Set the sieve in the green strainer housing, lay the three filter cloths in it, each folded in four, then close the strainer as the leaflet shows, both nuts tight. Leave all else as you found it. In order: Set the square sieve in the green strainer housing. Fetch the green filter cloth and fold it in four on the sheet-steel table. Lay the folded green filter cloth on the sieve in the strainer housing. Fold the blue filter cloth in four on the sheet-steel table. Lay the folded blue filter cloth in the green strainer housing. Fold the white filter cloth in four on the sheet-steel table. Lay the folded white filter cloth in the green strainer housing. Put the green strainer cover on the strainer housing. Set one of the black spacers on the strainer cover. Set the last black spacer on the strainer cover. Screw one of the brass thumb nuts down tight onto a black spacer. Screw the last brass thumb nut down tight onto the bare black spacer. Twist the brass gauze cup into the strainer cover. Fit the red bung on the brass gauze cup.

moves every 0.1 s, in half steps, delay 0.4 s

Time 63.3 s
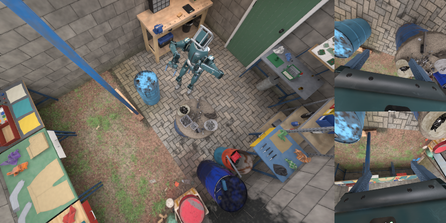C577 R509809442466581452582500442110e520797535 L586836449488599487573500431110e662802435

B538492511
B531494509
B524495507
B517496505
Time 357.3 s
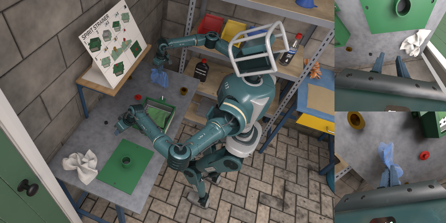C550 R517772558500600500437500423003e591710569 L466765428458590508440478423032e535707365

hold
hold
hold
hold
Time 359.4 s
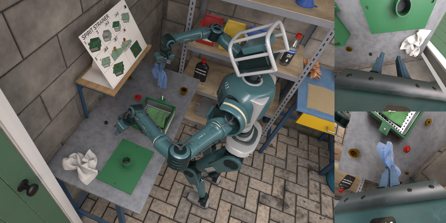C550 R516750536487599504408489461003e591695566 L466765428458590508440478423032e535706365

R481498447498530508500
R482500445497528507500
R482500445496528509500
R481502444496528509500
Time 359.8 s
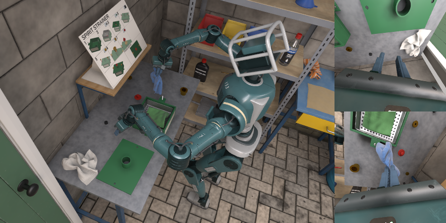C550 R512749524482598505403483482003e586694559 L466765428458590508440478423032e535706365

R480508441496528509500
R478520436497528510500
R476534435497526512500
R478550440497522512500
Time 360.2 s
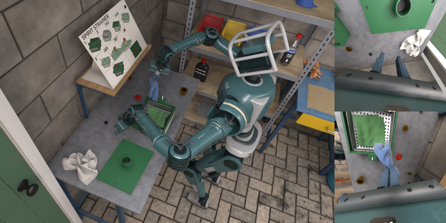C550 R508749511477597508403477505003e582693550 L466765428458590508440478423032e535706365

R483562452497518510500
R490568471497510505500
R494566488499504502500
R499554497
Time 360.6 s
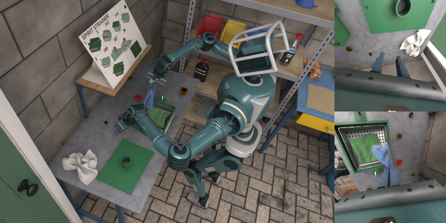C550 R503753497472595511408470526003e576695539 L466765428458590508440478423032e535706365

R501538498
R500520500
hold
hold
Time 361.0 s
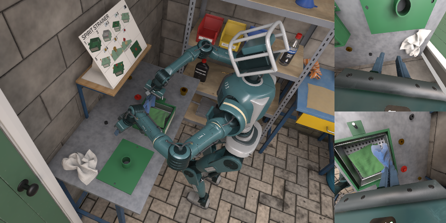C550 R501768490469594512412467535003e573703532 L466765428458590508440478423032e535706365

hold
hold
hold
hold
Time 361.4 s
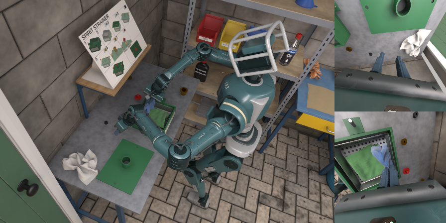C550 R501773490469594512412466534003e573706532 L466765428458590508440478423032e535706365

hold
hold
R496506503
R494516504
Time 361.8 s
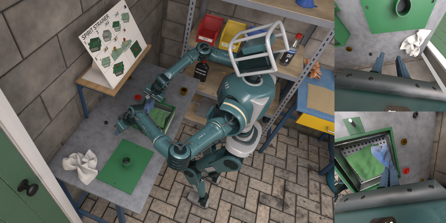C550 R501773490469594512412466534003e573706532 L466765428458590508440478423032e535706365

R501526498
R512530494498500499500
R520528492499500497500
R524526492499500497500
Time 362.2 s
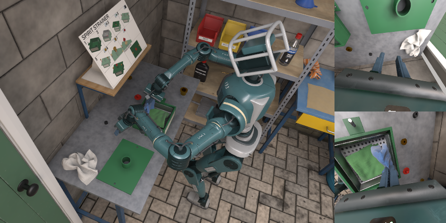C550 R500773490469594512412466534003e573706532 L466765428458590508440478423032e535706365

R525528490499500497500
R525528490499500497500
R527528491499500497500
R524528492499500497500e500500500
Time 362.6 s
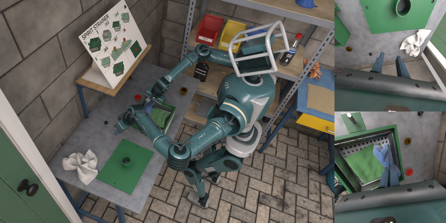C550 R502779490470595512412468535003e573709532 L466765428458590508440478423032e535706365

R525528490499500497500e500504500
R525526490499500497500e499512502
R525528490497500496500e499512502
R525528490498500495500
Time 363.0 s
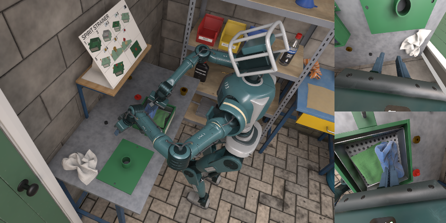C550 R508785487471595511411469535003e573711534 L466765428458590508440478423032e535706365

R528528489
R525526490499500497500
R524524492497500496500
R521522493498500495500
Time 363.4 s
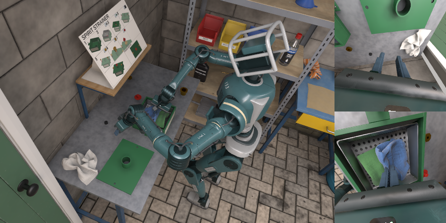C550 R513791486473596510411471535003e573712534 L466765428458590508440478423032e535707365

R516516494
R512512494
hold
hold
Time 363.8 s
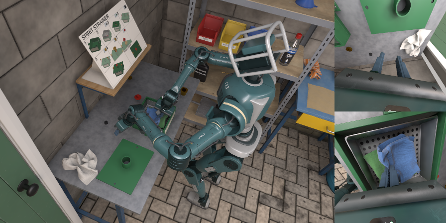C550 R519797483476597509410475535003e573714534 L466765428458590508440478423032e535707365

hold
R500500500500500500519
hold
hold
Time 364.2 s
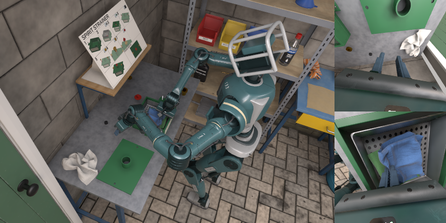C550 R522800482478597509410476535003e573716534 L466765428458590508440478423032e535707365

hold
hold
hold
hold
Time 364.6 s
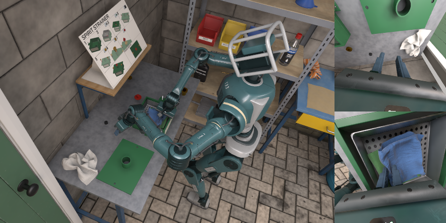C550 R522800482478597509410476535012e573716534 L466765428458590508440478423032e535707365

hold
R508488497
R516472494
R516454494
R512442494
R506436501501500503500
R504434506504500506500
